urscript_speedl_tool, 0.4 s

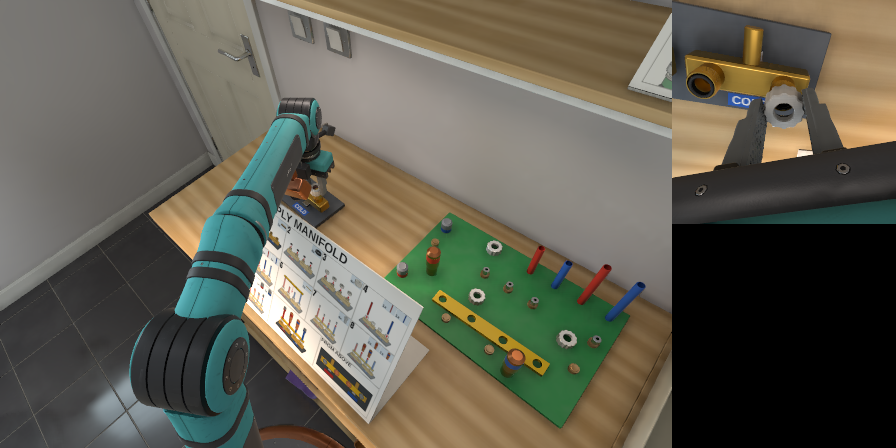R -147 741 715, 0 100 0, 91 0 -42, 33. Base. Camera 833, -10 78 62, 99 13 0

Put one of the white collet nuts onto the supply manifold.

speedl(in_tool([0.001, -0.003, 0.003, 0.00, 0.00, 0.00]), a=5)
rq_move(202)
set_base([0.000, 0.000, 0.000])
